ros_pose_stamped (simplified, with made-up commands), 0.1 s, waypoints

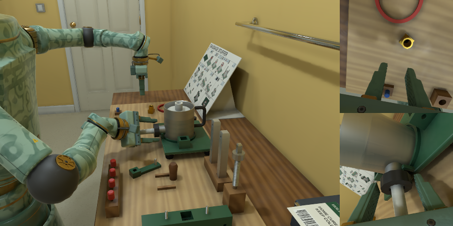R 541 0 68, 84 42 -33, 1 -63 -78, 57. L 520 299 114, -1 0 -100, -1 -100 0, 30. Base. Camera 472 -819 485, 14 91 -39, 99 -15 -1
right_pose: {position: {x: 0.5407, y: -0.0004, z: 0.0680}, orientation: {x: -0.790, y: 0.205, z: -0.434, w: 0.381}}
right_gripper: {position: 0.0573}
left_pose: {position: {x: 0.5199, y: 0.2993, z: 0.1136}, orientation: {x: -1.000, y: 0.006, z: 0.003, w: 0.001}}
left_gripper: {position: 0.0303}
base: {forward: 0.0000, left: 0.0000, turn_left: 0.000}

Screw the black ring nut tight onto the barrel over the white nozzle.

right_pose: {position: {x: 0.5407, y: 0.0005, z: 0.0677}, orientation: {x: -0.857, y: 0.103, z: -0.470, w: 0.186}}
left_pose: {position: {x: 0.5199, y: 0.2995, z: 0.1134}, orientation: {x: -1.000, y: 0.005, z: 0.000, w: 0.002}}
base: {forward: 0.0002, left: 0.0003, turn_left: 0.000}
